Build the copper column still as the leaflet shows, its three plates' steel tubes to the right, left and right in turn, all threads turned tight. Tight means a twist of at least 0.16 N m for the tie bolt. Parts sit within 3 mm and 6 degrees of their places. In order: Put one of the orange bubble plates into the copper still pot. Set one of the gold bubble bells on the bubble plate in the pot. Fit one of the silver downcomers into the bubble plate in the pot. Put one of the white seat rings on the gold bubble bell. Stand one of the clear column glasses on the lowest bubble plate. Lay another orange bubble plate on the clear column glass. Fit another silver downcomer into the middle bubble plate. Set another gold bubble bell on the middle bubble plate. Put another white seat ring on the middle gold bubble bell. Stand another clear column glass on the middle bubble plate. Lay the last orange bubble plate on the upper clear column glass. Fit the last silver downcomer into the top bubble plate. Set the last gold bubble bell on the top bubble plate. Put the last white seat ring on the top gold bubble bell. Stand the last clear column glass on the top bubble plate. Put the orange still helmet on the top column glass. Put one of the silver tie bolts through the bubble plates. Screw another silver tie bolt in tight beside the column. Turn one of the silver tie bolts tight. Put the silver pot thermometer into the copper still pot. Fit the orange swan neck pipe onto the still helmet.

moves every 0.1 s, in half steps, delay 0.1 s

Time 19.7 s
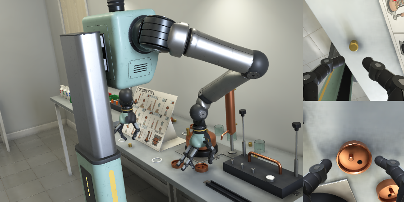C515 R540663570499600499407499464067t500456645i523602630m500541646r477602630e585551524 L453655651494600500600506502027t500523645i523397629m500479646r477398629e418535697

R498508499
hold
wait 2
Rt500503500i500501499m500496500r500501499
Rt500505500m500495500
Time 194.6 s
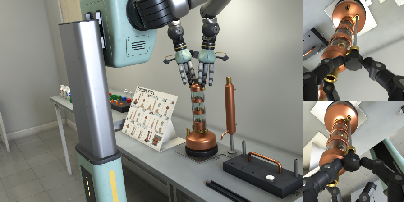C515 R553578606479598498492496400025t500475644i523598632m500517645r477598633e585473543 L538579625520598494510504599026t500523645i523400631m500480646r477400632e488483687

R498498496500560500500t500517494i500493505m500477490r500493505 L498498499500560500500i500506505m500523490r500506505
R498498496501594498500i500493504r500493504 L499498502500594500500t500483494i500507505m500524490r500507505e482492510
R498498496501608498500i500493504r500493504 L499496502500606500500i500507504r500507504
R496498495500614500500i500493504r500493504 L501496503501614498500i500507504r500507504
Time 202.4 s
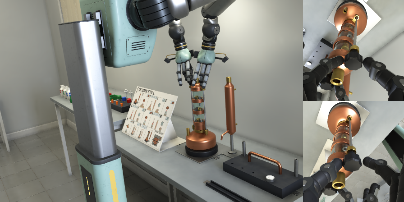C515 R552578606479598503472497404031t500474645i523585643m500522646r477587641e587475539 L538579625519598491529503596029t500524645i523420644m500477646r477410639e486484688

Rt500501500 L498498499500488500500
Li500499499r500499500
hold
hold
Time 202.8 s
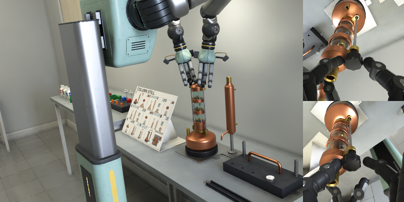C515 R553578606479598499492497400031t500473645i523584643m500522646r477587641e585472543 L538579625521598495510503599030t500524645i523420643m500477646r477409639e488484687

R498500499t500499500i500514490r500513490 Lt500499500i500478486m500500501r500488490
Ri500518486m500497500r500516488 L499498497500502500500t500496500i500478486m500503501
Rt500504499i500516488m500495499r500513489 Lm500504500
R498498499500508500500t500510497i500507495m500487496r500505496 L499498497500510500500t500496499i500494496m500505498r500497497
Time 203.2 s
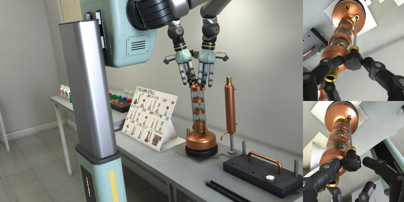C515 R553578606479598499491497400030t500473645i523595636m500521646r477596635e585472543 L539579625520598495510503599028t500523645i523401632m500478647r477400631e488484687

R497498498500546500500t500517495i500499500m500479492r500499501 L498498499500546500500t500490497i500502502m500514495r500504503e486488507
R496498495499586497500t500517495i500494504m500478491r500495503 L498498499500584500500t500484494i500506505m500523491r500506505
R497498493499606497500t500516495i500494505m500477491r500494505 L500498500500606500500t500483493i500506505m500524490r500506505
R496498495500610500500t500516495i500493504r500494504 L500498500500610500500t500483493i500506505m500525490r500506505e497490501
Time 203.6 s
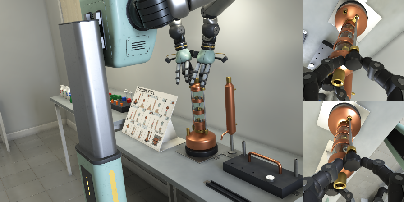C515 R552578606481598507450497414024t500476644i523595635m500518645r477594636e587476538 L538579626516598487552503586024t500522645i523402633m500480646r477402633e485482689

R496498495500612500500i500493504r500493504 L500496500501612498500i500506505m500524490r500507505
R496498495500612500500i500493504r500494504e505518489 L500496500501612498500i500507505r500507504
R496498495501612498500i500493504r500493504 L500496500498612499500i500507505r500507504
R496498495501610498500i500493504r500494504 L501496498500610500500i500504503r500507504e543470464
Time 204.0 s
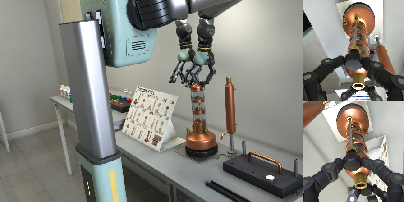C515 R552578606492598520402496480024t500477644i523587640m500518646r477587641e590481531 L539579626500598479598504519023t500521645i523409639m500480646r477411639e487479687

R497498498500588500500i500493504m500477490r500496502e496512524 L501496498501588498500i500504502r500507504
R498498496498546499500 L498496499501546498500i500501500r500507504
Lr500507503
Ri500498501r500498501 Li500503502
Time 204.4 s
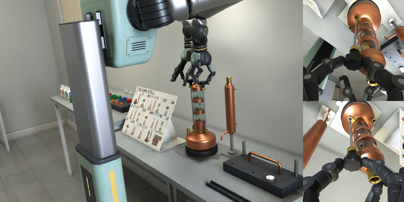C515 R552578606503598521405497531023t500477644i523580645m500519646r477582644e589483535 L539579626490598481595504468023t500521645i523413641m500480646r477418643e494475681

R498498496500498500500 Li500506503
hold
hold
Rt500508497m500486495 L498496499500498500500t500490497i500499500m500514496
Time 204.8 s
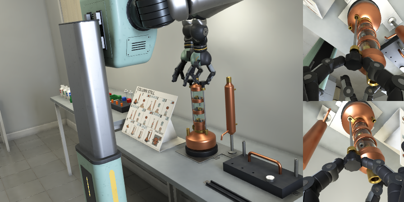C515 R552578606503598521405496531023t500477644i523578645m500519646r477580644e589483535 L539579626490598481595504468023t500521645i523419644m500480646r477422645e494475681

R498498496498490499500t500501500m500499500 L498496499500490500500t500499500i500497499m500501500
R501498496498452499500t500499500m500501500r500501500e503490485 L496496499500452500500t500501500m500499500
R501500496500412500500 L496498499500414500500
R501498498500392500500t500499500e503488478 L494500498500394500500t500501499m500500499
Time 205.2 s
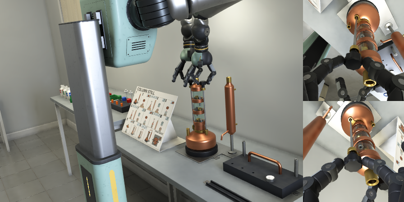C515 R552578606499598521400497507027t500476645i523578645m500521646r477581644e589482534 L539579626494598480600504492027t500523645i523416643m500478647r477422645e492476683

R500500500499388502500m500500499 L494500498500388500500e465524527
R501498503499388502500 L494498498500388500500t500501500i500498499r500497499
R501498503502386501500 L495498497500388500500
R499498502502388501500e484474542 L496500495500388500500e508512498
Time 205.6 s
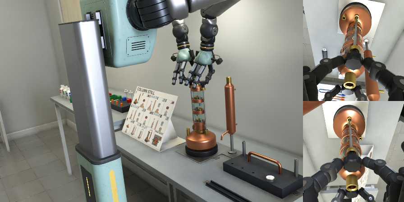C515 R553578606483598512429496430028t500474645i523578645m500521646r477581644e589479533 L538579626512598483572503569029t500524645i523415642m500478646r477421644e484481689

R500498500500392500500 L497500493500392500500e521516490
R501498498500414500500t500501499 L496498495500414500500
R498500499500456500500 L497498498499454502500
R497498498500488500500
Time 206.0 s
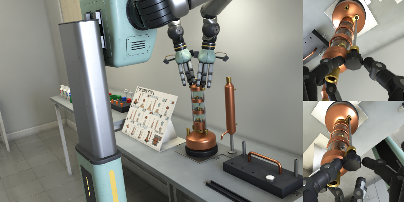C515 R553578606479598499490496401029t500474645i523578645m500521645r477581644e585473542 L538579625520598494512503599029t500525645i523414642m500478646r477420644e487484688

R498498496 L499500497500498500500
hold
hold
Rt500499501i500524484m500499501r500521485 L497498498500502500500t500497500i500484487m500501501r500478485
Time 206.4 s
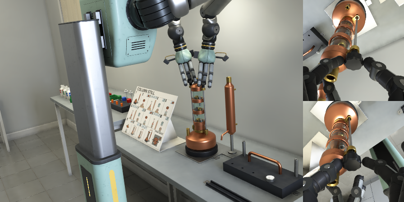C515 R553578606479598498492496400029t500474644i523578645m500521645r477581644e585473543 L539579625520598495509504600029t500525645i523414642m500478646r477420644e488485687

Rt500500501 Lt500499500m500500501
Rt500506499i500516489m500492498r500514490 L498498499500502500500t500493498i500489492m500509497r500485490
R499498497501510498500t500514496i500499501m500482493r500501499 L498498499500510500500t500487496i500502502m500519493r500501501e498494499
R498498496501548498500t500518494i500494505m500476490r500495504 L498498499500546500500t500483494i500506505m500524490e487486506
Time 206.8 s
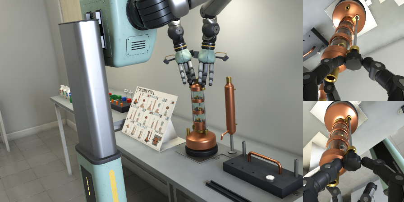C515 R553578606479598498491496400026t500475645i523599632m500519646r477600632e585473543 L538579625520598494511504599026t500523645i523399631m500479646r477400631e487485688

R496498495501588498500i500494505r500494505 L500498500501586498500t500485494i500506505r500506505
R496498495500606500500t500517494i500493505r500494505 L500496500501604498500t500484494i500506505m500524490r500507505
R496498495500608500500i500493504r500493505e514524461 L500496500500610500500i500507505r500507504e501488498
R496498495500610500500i500493504r500495503 L500496500500612500500i500505504r500507504
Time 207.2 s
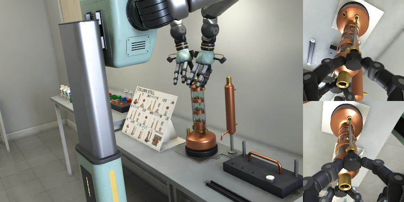C515 R552578606483598511433497426024t500476644i523591638m500518645r477593637e589478535 L538579626513598484568504573024t500522644i523407637m500480646r477408637e484483689

R496498495500614500500i500493504r500497502 L500496500501614498500t500484494i500503502r500507504
R496498495501612498500i500493504r500496502e501508506 L500496500501610498500i500502501r500506504e533474471
R496498495499608497500i500493503m500477490r500495503e497510522 L501496498501608498500i500501500r500506503
R498498496500588500500 L500496500500590500500r500507503
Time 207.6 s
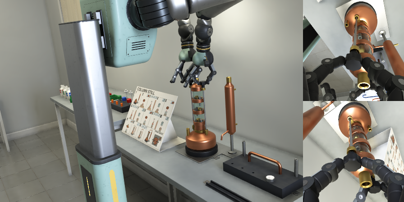C515 R552578606497598521400497501024t500477644i523583643m500518646r477587641e590481532 L539579626496598479600504498024t500522644i523414642m500480646r477416642e489478685

R498498496500546500500i500496502r500496502 L498496499500546500500
hold
hold
R497498498500500500500r500497501
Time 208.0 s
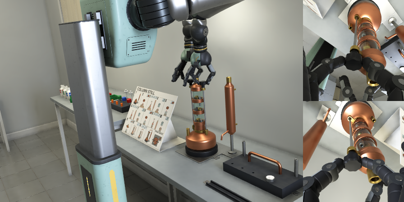C515 R552578606503598521405496531023t500477644i523578645m500518646r477582643e589483535 L539579626490598481595504468024t500522644i523416643m500480646r477421644e494475681

hold
hold
Rr500497501
R497498498500500500500
hold
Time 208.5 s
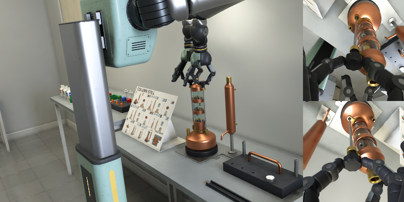C515 R552578606503598522405496532023t500477644i523578645m500518646r477578645e589483535 L539579626490598481595504468024t500522644i523416643m500480646r477422644e494475681

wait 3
R498498496498498499500t500508498m500487496 L497496501t500491497i500497499m500512496
R499498494498488499500t500501500m500499500 L497494501501490498500t500499500i500499500m500501500
R499498494498452499500t500499500m500501500e501484484 L496494499501452498500t500501500m500499500
R501498496498414499500 L496496499500414500500i500502501
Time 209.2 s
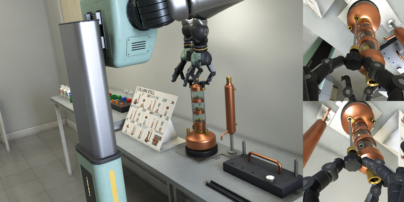C515 R552578606501598521403496523026t500476645i523578645m500520646r477577645e589483535 L539579626492598481597503476026t500523645i523415643m500479646r477422644e493475681

R501498498500396500500t500499500 L493498500497396501500t500501499i500501500m500500499e462530532
R502498501502390501500m500500499 L494500498498390499500i500499500r500498499
R501498503502388501500e494482513 L495500497500388500500i500496498r500496498
R499500502500386500500t500500499 L495500497499386502500i500496498r500496498e489514510
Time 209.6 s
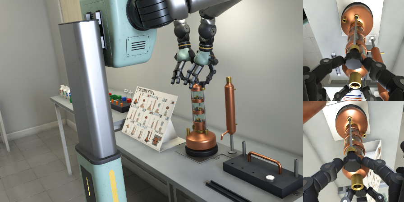C515 R553578606486598516415497447028t500474645i523578645m500520646r477577645e590480531 L538579626508598481585503552029t500524644i523416643m500478646r477421644e485481688

R500498500500390500500 L495498497499390502500i500499499
R500498500500390500500t500501499 L496498495500390500500i500499500
R500498500500410500500 L499498494500412500500m500501500
R498498499500454500500 L498498496500454500500t500501501i500492494m500499501r500482489
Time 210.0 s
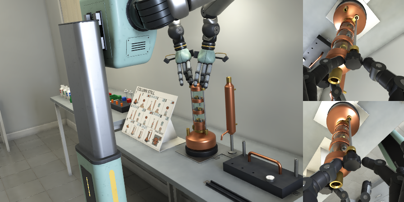C515 R553578606479598501480497402029t500474644i523578645m500520645r477577645e587475539 L538579626520598492521503598029t500524644i523412641m500477646r477418642e486483688

R498498499 Lt500497500i500486489m500505499
Rt500500501i500517490m500501501r500520488 Lt500501501m500499501r500485490
Rt500503499i500523485m500495499r500523486 Lr500493494
Rt500509498i500515491m500487496r500515491 L498500499t500499500m500503500
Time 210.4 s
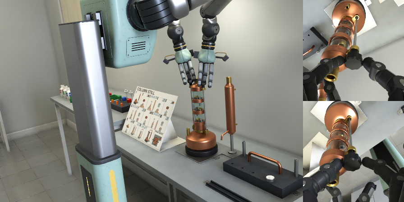C515 R553578606479598498492496400029t500474645i523586641m500521646r477587640e585473543 L538579625521598495509503600029t500524645i523402633m500478646r477400632e487484687

Rt500515495i500501500m500479492r500498501 L498500499500502500500t500491498i500499499m500514496r500502501
Rt500516495i500493505m500479491 L499500497t500485495i500503502m500523491r500506505
R499498497500502500500t500517495m500478491r500493504 L499500497500502500500t500484494i500506505m500525489r500506505
R499498497500522500500i500495504r500493504 L498498499500522500500t500483494i500506504m500525490r500506505
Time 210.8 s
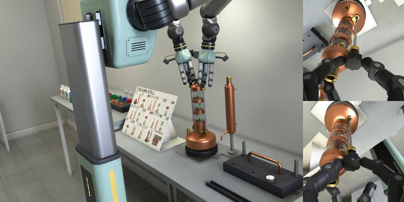C515 R553578606479598498491496400024t500476644i523591638m500518645r477591637e585474543 L538579625521598495510503599024t500522644i523404635m500480646r477402633e488484687

R498498496501564498500i500494504r500494504e515516467 L500498500500564500500i500504503r500507505e482494512
R496498495501596498500r500495503 L500498500500596500500i500503502r500507504
R497500493500608500500i500498501r500495503 L500498500500608500500i500505503r500507504
R496498495500610500500i500499500r500494503e511522464 L500498500501610498500i500503502m500525489r500507504e502486497
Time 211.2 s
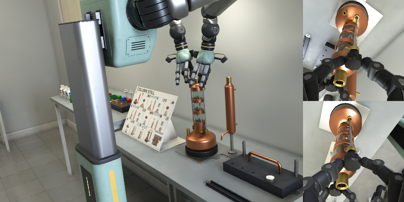C515 R552578606482598509443497418024t500476644i523585642m500518645r477585641e588477536 L538579626515598485558504581023t500521644i523409639m500480646r477411639e485483689

R496498495500614500500 L500498500501614498500t500484494i500503502r500507504
R496498495500612500500i500498501r500495502 L500496500501614498500i500504502r500506503
R496500495500608500500i500496502 L500496500500608500500i500502501r500506503
R496498495498606499500 L501498498500604500500i500502501r500505503e544470462
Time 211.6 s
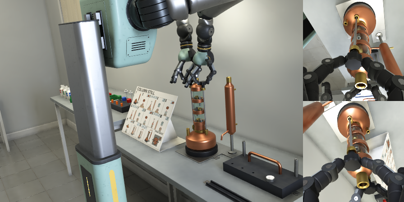C515 R552578606494598521401496489024t500477644i523584642m500518645r477579644e590481531 L539579626499598479599504510024t500522644i523415642m500480646r477418643e487479687

R498498496498572499500 L500496500501572498500i500503501
R498500496501528498500i500497501m500476490 L498496499501530498500
hold
R499498497498500499500 Li500504502
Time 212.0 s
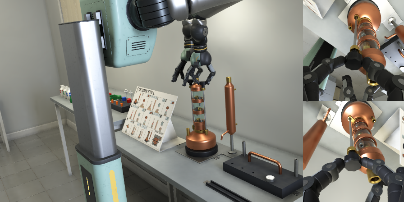C515 R552578606503597522405496531023t500477644i523580644m500519646r477578644e589483535 L539579626490598481594504467023t500522644i523418643m500480646r477422645e494475681

Rt500514495i500498501
Rt500512496m500479492 Lt500486495m500521492
Rt500505498i500499500m500491497 L497496501500498500500t500494498i500499500m500509497
R499500497500494500500t500499500i500501499m500500501 L497496501500494500500t500501500i500497499m500500501
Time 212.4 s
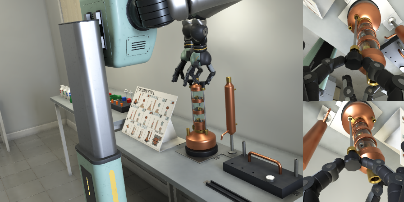C515 R552578606503598521405496531024t500477644i523578645m500519646r477578644e589482535 L539579626490598481595504468024t500522644i523421645m500480646r477422645e494475681

R501500496500460500500m500501500e501492484 L496496499500460500500m500499500
R501500496498420499500t500499500 L496498499500420500500i500499499
R501498498500396500500t500499500m500500499 L494500498500398500500t500501500m500500499e460524536
R499498502500388500500i500503499m500500499r500503499 L494498498500390500500m500500499
